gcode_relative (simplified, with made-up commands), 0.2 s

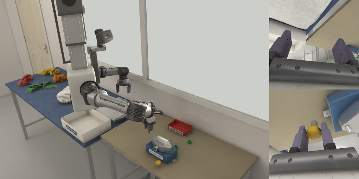R 398 -279 129, 0 -1 -100, 32 -95 0, 32. L 326 221 190, -13 -32 -94, 79 -61 9, 94. Base. Camera -3 -1705 1173, 19 87 -45, 97 -25 -6

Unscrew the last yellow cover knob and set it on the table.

T1 G91 G1 X-4.3 Y37.3 Z-31.3 A0.0 B-0.3 C-9.6 S20.2
